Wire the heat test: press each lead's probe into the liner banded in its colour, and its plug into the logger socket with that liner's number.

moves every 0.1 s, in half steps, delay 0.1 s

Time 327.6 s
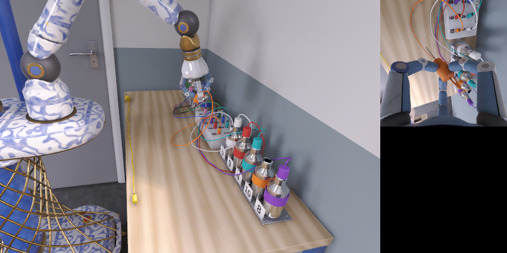C528 R513575446524596514591482464026t500479632i518509632m481509632e423481449

R577492398485480477500
R577494398485480477500
R577494398485480477500
R577494398487480478500
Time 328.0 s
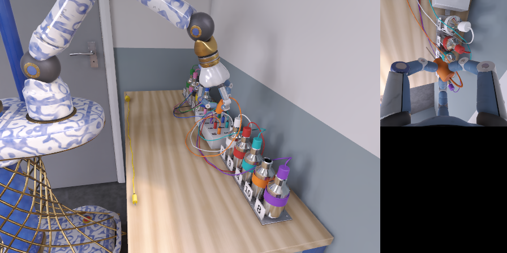C528 R530573423537593508592465481026t500479632i518509632m481509632e432487441

R577494398487480478500
R576496402487480478500
R573502420487482478500
R568510439489484480500
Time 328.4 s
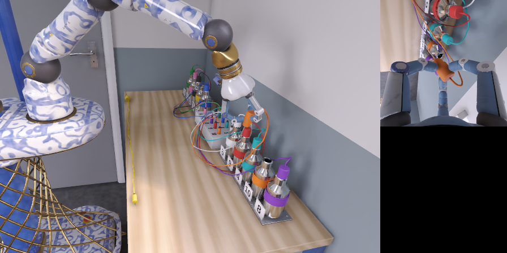C528 R547572401549587506587451500026t500479632i518509632m481509632e442498428

R562520469490486483500
R557528495492488485500
R545528508495492488500
R534522511496494491500
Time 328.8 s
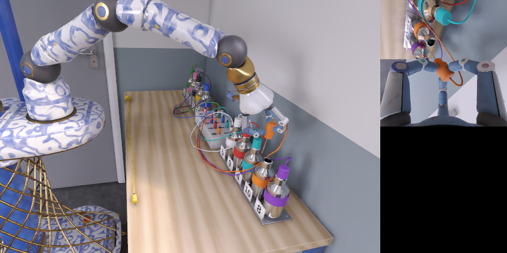C528 R560576395557582506581442513026t500479632i518509632m481509632e449510421

R519512507
hold
R499500502501500498500
hold
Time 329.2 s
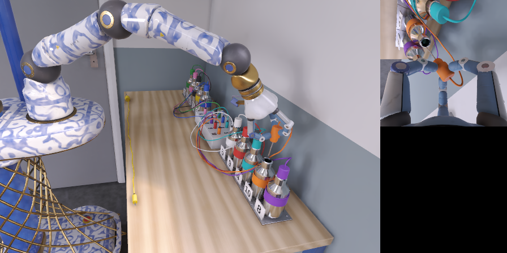C528 R564579396560580506579440515026t500479632i518509632m481509632e451514420

hold
R498514501503500495500
R497528503505500489500
R498534501505500491500e496498491
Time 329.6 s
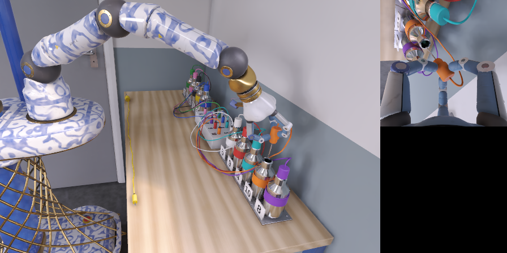C528 R563581397562578507577437514026t500479632i518509632m481509632e451513420

R498538499
R499540502501500498500
R498538499
R498532499
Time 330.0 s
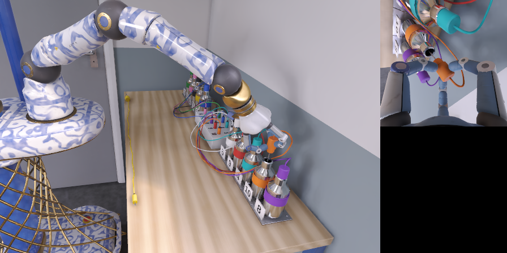C528 R563589397565576508575435513026t500479632i518509632m481509632e451514418

R498528499
R500520500
hold
hold
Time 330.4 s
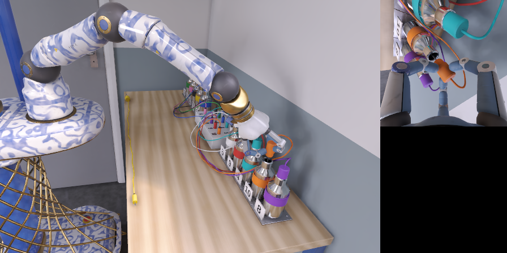C528 R563592397566575508574434513025t500481630i518510632m481510632e451516416

Rt500503499m511495494
Rt500502500i491496496m509496496
R502504501t500501500i497498499m503498499
R502500501t500499500i500500501m500500501
R501500502t500498500i501501500m499501500
R500500500499500502500m499501500
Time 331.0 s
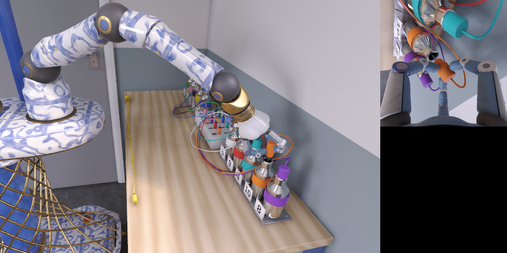C528 R563592397565575508574434513027t500480631i520510633m480510633e451516417

R502498499500500508500t500497500i502501499m499501499
R506496500498500514500t500495500i504503499m496503499
R506492500497500518500t500494501i505504500m496504500
R504492499498500516500i503503500m498503500
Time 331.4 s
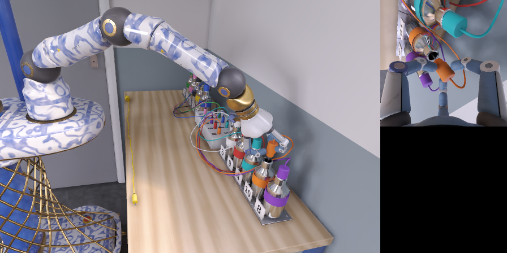C528 R564592397559580508579440513034t500476631i522512632m477512632e453518419

R502494499497500510500t500497501
hold
Rt500499501
Rt500504500i498499500m502499500
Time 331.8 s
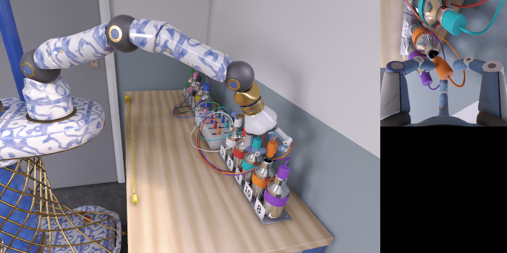C528 R564591396554584507583446514040t500472632i524514632m476514632e456522421

Rt500506500i496498500m504497500
Rt500505500
Ri496498500m504498500
Rt500497500i496498500m504498500
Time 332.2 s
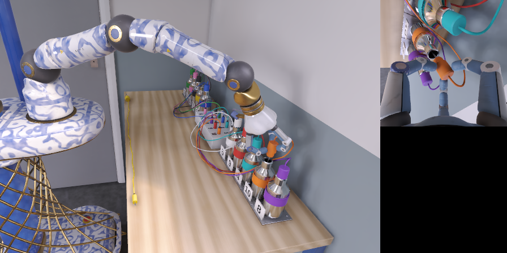C528 R564591396554584507583445514032t500477632i521512632m479512632e456522421

Ri499499500m504498500
Rt500502499i496497498m504498498
Rt500512494i485491489m515491489
Rt500521487i475486478m524486478
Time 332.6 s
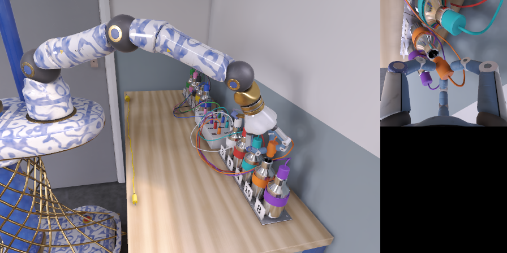C528 R564591396554584507583445514029t500476632i520511632m481511632e456522421

Rt500523484i471484473m528484473
Rt500522485i472485475m527485475
Rm527486476
Ri473485476
hold
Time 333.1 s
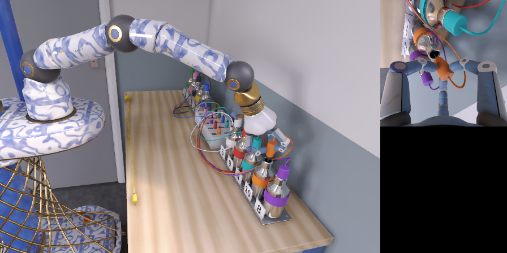C528 R564591396553584506583446514026t500478631i518510631m482509631e456523421

hold
R504508501
R503518503
R503528503
R504534501
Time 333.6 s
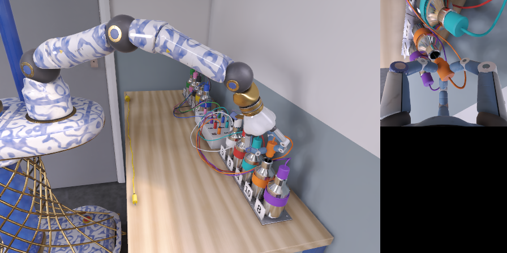C528 R563592396554584506583446514026t500479630i518511631m482510631e456523421

R504540501
R506536502t500518489i473483475
R506534502t500517492m528485475
R506536502
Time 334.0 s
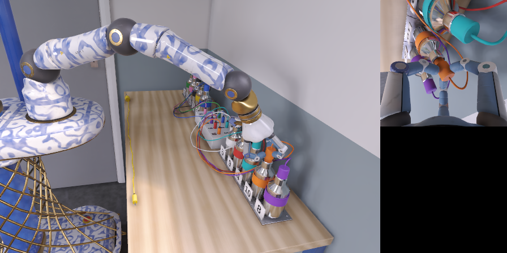C528 R563597396554584506583446514024t500482626i518511631m482510631e456525420

R506544502
R506536502
R506532502
hold
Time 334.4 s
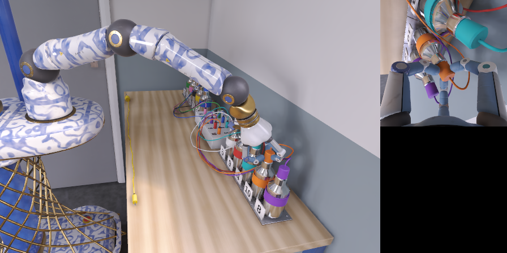C528 R563600396555583506582445514024t500483625i518512631m482511631e457525420

hold
R508516500
R508506500t500511497i478486483m522487483
R508502502t500504499i491495496m509495496
Rt500500499i499500500m501500500
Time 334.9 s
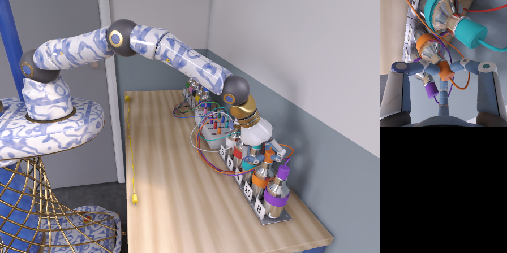C528 R563600396554584506583446514024t500483626i519511631m482510631e457525420

Rt500500499i500501500m500501500
Rt500499499i500502499m500502499
Rt500499500i501502500m499502500
Rt500495503i504503500m495504500
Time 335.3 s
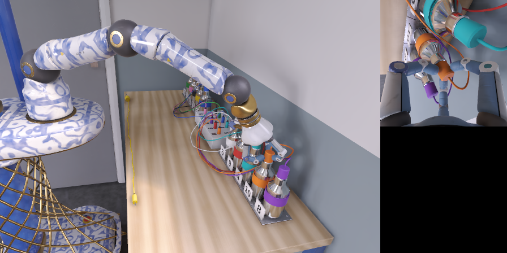C528 R564600396554584507583446514027t500481625i520512632m481511632e457525420

Rt500491507i505503501m494504501
Rt500489508m495503501
Rm497501501
Rt500495504i501500500
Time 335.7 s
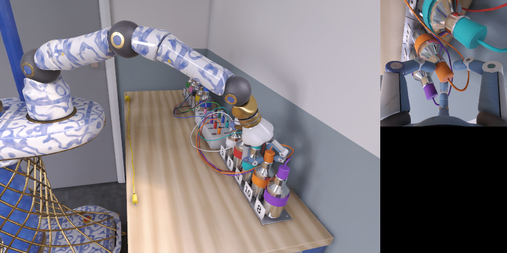C528 R564600397554584507583445514039t500474629i524515632m476515632e457526420

Rt500500501
R498496499t500502500
R490478497
R480458497t500500499i498498500m502498500
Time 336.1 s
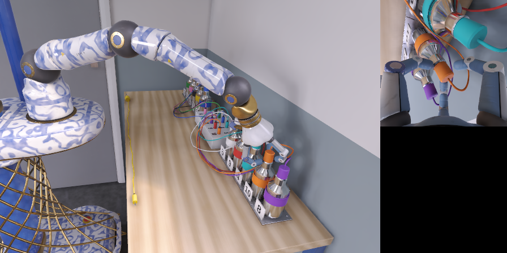C528 R564600397554584507583445514043t500470633i525515632m475515633e457526420

R466448497500498500500t500505500i496497500m504497500
R451450497496494501500t500506500
R435472497484484504500i496498500m505498500
R419496499472474505500t500504500
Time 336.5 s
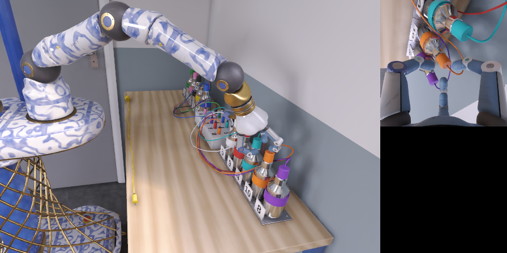C528 R557590396554584506582445517035t500474633i522513632m478512633e451513420

R407514500463468507500t500501499i496498498m504498498
R396522501461466508500t500509495i486492492m513492491
R394526501460466512500t500500499i498499499m502498499
R392528500459466514500t500506497i491495495m509495495
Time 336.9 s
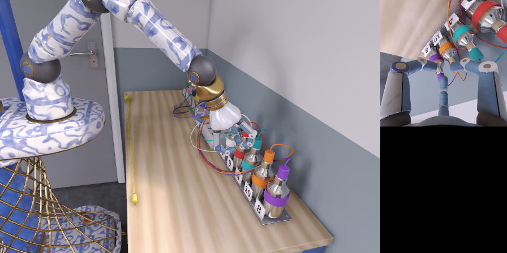C528 R537592396551586496577456547024t500479631i517510630m484510631e440497423

R394528501459468516500t500496503i507504505m493504505
R394528501460468518500i506503504
R394528501459470520500
R395528499461470523500
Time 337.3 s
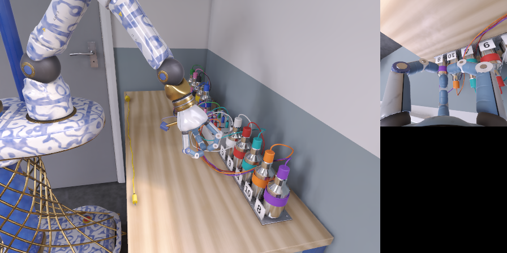C528 R513598396545588482564483575022t500480632i516509631m484509631e431487430

R396528501462470527500
R397528499461472529500
R401526500463472529500
R403526499465470530500
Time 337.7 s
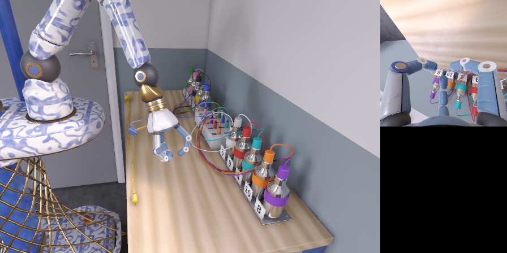C528 R489605395535587466545516588028t500478633i519511633m481511633e429485447

R408528496466470532500
R418532497468472533500
R442546493468470533500
R464560488470470533500e556592577
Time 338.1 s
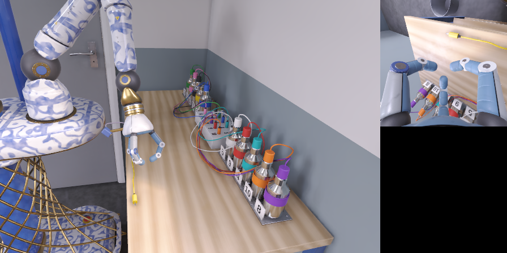C528 R469611395525584452518545588028t500478633i519511633m481511633e432491466

R480566489475472531500e556600561
R486566490481476526500
R493552494487482519500
R497532497493490512500
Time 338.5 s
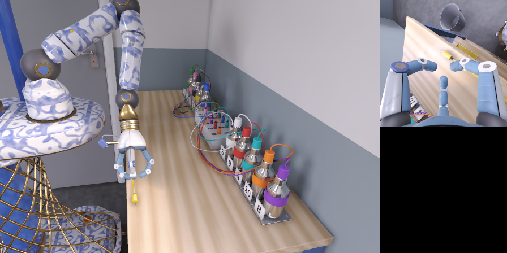C528 R463625393518579441488561578028t500478633i519511633m481511633e444512480

R501514498497494505500
hold
hold
hold
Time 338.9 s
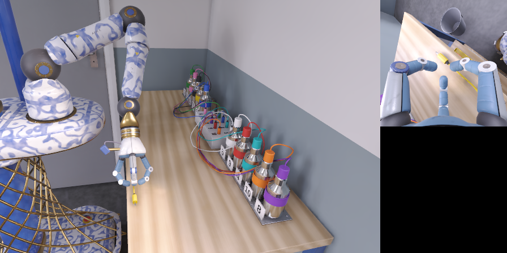C528 R463629392517577439480563575028t500478633i519511633m481511633e446519483

R500510494
R499518487500498500500
R500522485
R502520486
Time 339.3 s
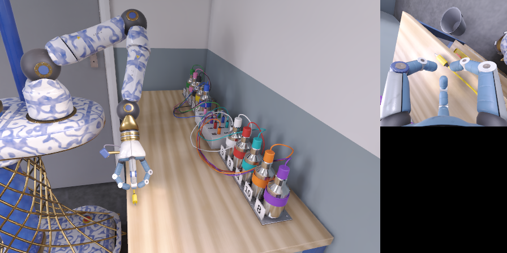C528 R463632390517577439479563575028t500478633i519511633m481511633e448522482

R503518488
R503516490t500504500i497499500m503499500
R502510494t500506500i495498500m505497500
R501504498t500506500
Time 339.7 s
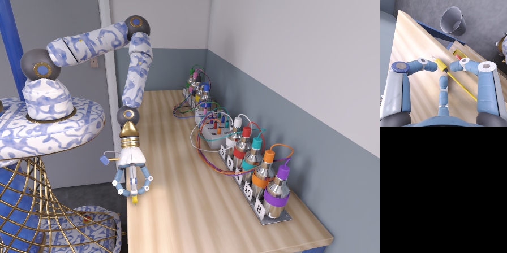C528 R463636388517577439479563575025t500480633i518510633m482510633e451526480

R500504500t500504500i495497500m505498500
Rt500504500i496497500m505498500
Rt500504500i496497500m505499500
Rt500504500i495497500m505499500
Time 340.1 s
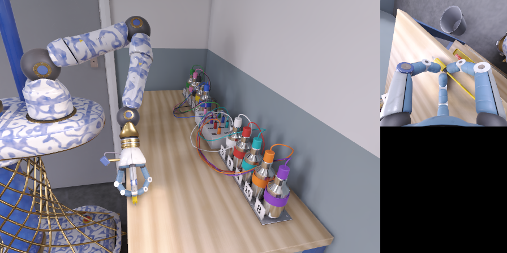C528 R463636388517578439479563575013t500485633i513507633m487506632e452527480

Rt500499500i495497500m505499500
Rt500499500i495497500m504498500
Rt500501499i498499498m501499499
Rt500504498i496499496m503499497
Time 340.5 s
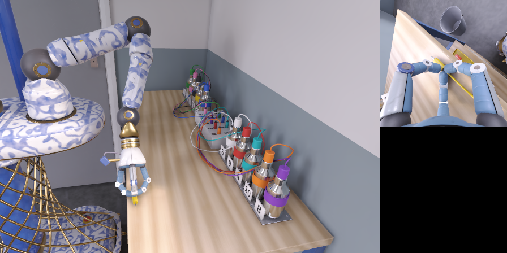C528 R463636388517577439479563575007t500486633i509504634m491505633e452527480

Ri497499497
Rm503499498
Rt500503499i495498497m505498497
R500490500t500503499i495497496m505497496
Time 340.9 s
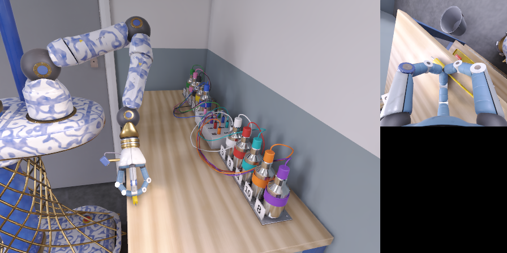C528 R463636388517577439479563575006t500489631i509505633m491505633e452527480

R499478502i494497496m506497496
R498462506
R498450514t500501500
R503442528505502497500
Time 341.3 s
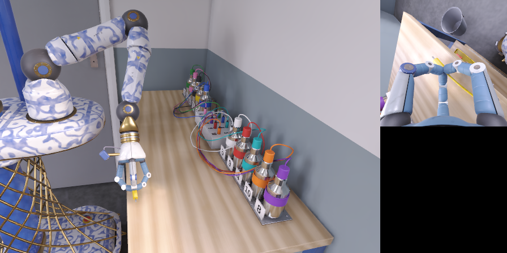C528 R463630389517577439479563575003t500491630i509503632m491504632e449522480

R512438547510506492500t500501500
R529444570521512485500t500502500i493498496m507498496
R544456592532516480500t500502499i493498495m508497495
R552460601537518477500t500502499i492497495
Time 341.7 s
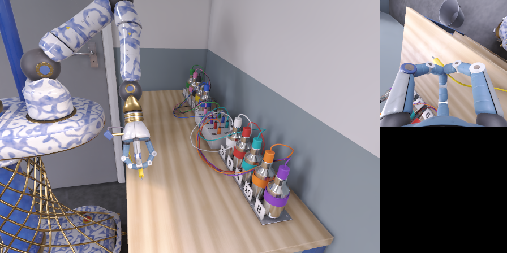C528 R467618402521583448489555583002t500492630i509503632m491503632e437503479

R555460604539518477500t500502499
R557462606539516477500
R555464606541516480500
R556468608540514482500
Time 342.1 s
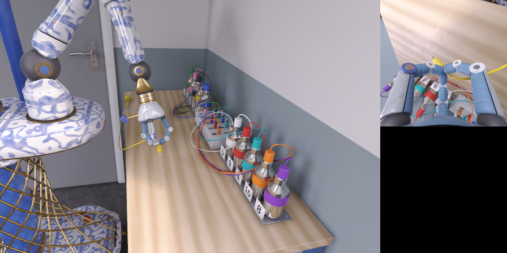C528 R479609425530590469508530595002t500492630i509503632m491503632e424486469

R558472609542514482500
R557476611543514487500
R557480611542514489500
R557486611542512490500
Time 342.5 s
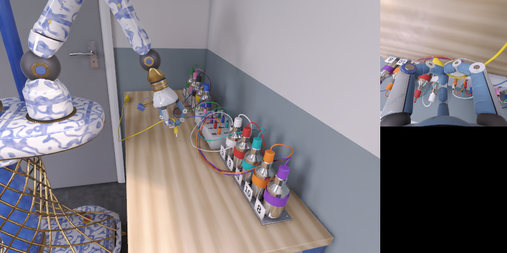C528 R492604450538592493521499598002t500492630i509503633m491503632e420481459

R557490612541512492500
R559496611542514497500
R559500613542514499500
R559502613542516499500
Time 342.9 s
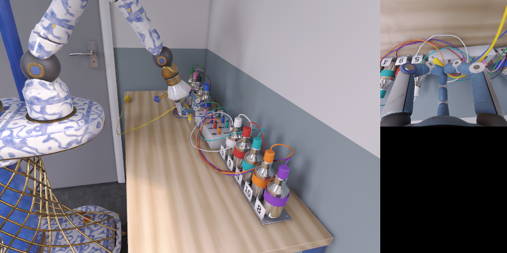C528 R505602475543589515530470590002t500492630i509503633m491503632e426483453

R559504611541516501500
R558504609538516504500
R554508599536516505500
R548520577532516504500
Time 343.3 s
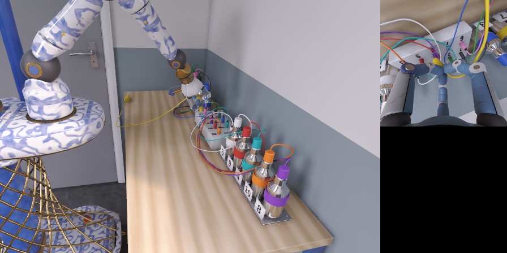C528 R517602499544583534541448575002t500492630i509503633m491503632e437492451

R543532549526514503500
R533536523520510501500
R524532511516508502500
R514520502
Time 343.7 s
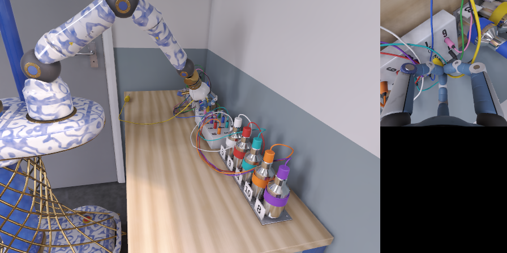C528 R526608509545578544549437561002t500492630i509503633m491503632e448503448

Rm507498496
Rt500501500i494498496m506498496
hold
R501502498502500499500
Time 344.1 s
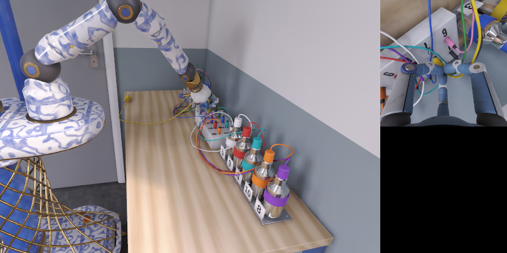C528 R527610509545577545550436559002t500492630i509503633m491503632e450506446

R500506494508500500500
R503508490513500499500
R505510491513500499500i493498496m507498496
R504510493511500499500m506498496
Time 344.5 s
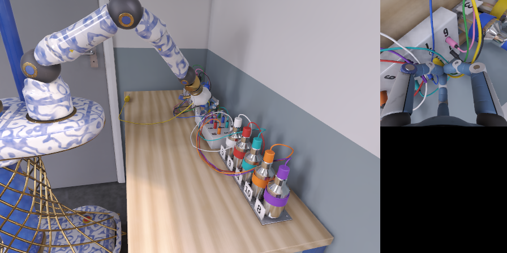C528 R527611508546574550550432554002t500492630i509503633m491503632e452510439

R499508502506500500500
R495508511
R490506520
R489502524
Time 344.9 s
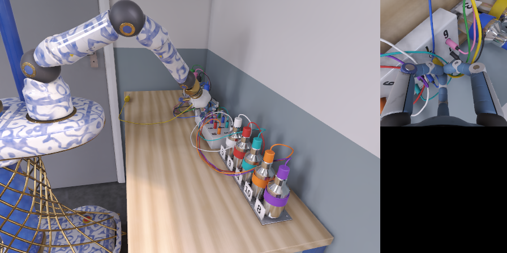C528 R527613509546572552550430552002t500492631i508503633m491503633e455514434

R489500524
R491500525
R493498517
hold
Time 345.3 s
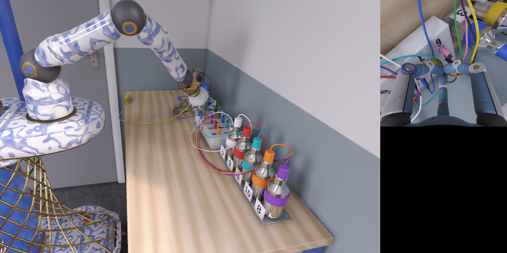C528 R525613514546572552550430552002t500492631i508503633m491503633e455514438

R505494491
R511490476
R512486472
R509486475
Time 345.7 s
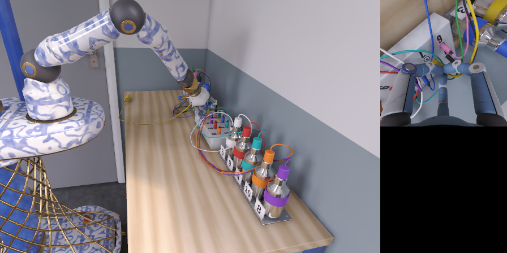C528 R526612511546572552550430552002t500492631i508503633m491503633e454513437

R506490485
hold
hold
hold
R500502500503500503500
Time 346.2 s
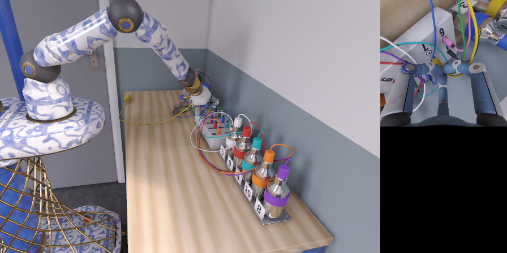C528 R527610509546572552550430552002t500492631i508503633m491503633e453512435

R500506500507500506500
R500508500508500508500
R502508501510500509500
R502508501509500506500
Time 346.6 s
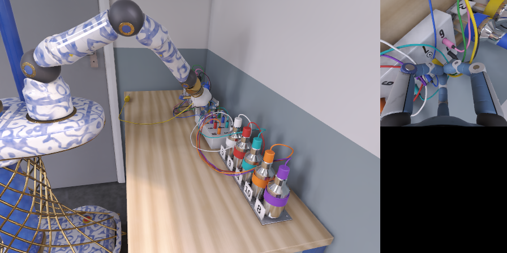C528 R527611509543571555552430549002t500492631i508503633m491503633e454514433

R500510500
R498510501
R500508500
R500508500
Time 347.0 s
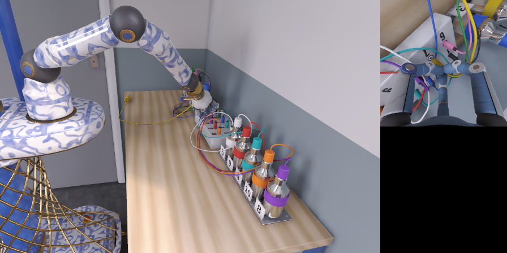C528 R527614509541571558554430547002t500492631i508503633m491503633e456518430

R500510500
R500510500t500502499m507497495
R500508500i492497495m508497495
Rt500502499i491496494m509496494
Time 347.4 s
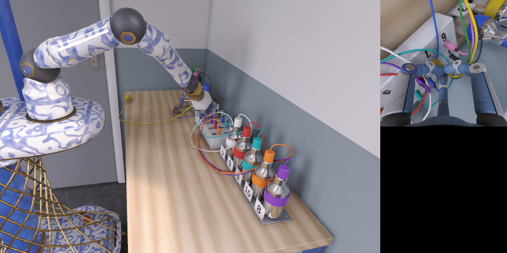C528 R527615509541570558554430546001t500493630i508503633m491504633e456519430

hold
hold
R500514500
R500520500
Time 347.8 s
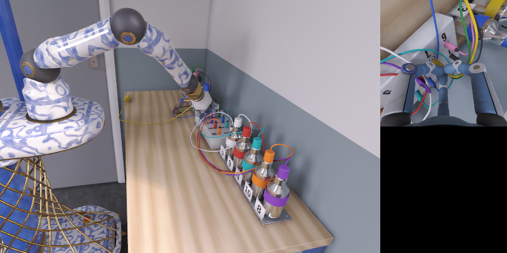C528 R527615509541570558554430547001t500493630i508503633m491504633e456519430

R500520500
R499524502
R499528502
R499530502m508494495
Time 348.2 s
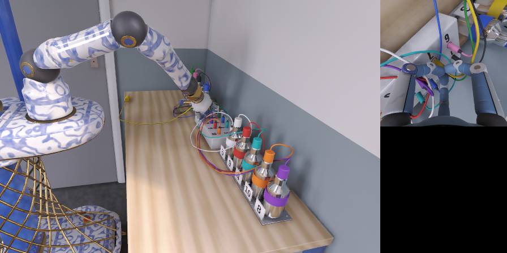C528 R527617509542570558554430546002t500494629i509505633m492506632e457521429

R499524502
R501520504
R501506504
R501494504
